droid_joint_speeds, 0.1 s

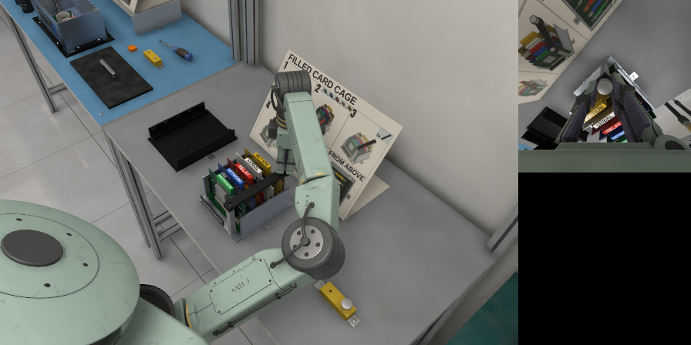R joints 48 116 -82 82 -64 100 105, 760 -22 156, -1 1 -100, -92 -39 0, 23. Torso joints 592. Base. Camera 75 -324 989, 57 32 -76, 48 -88 0

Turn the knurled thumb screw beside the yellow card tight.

[-0.03, -0.26, 0.26, 0.02, -0.28, 0.20, 1.07, 1.00, 0.010, 0.000, 0.000, 0.00]
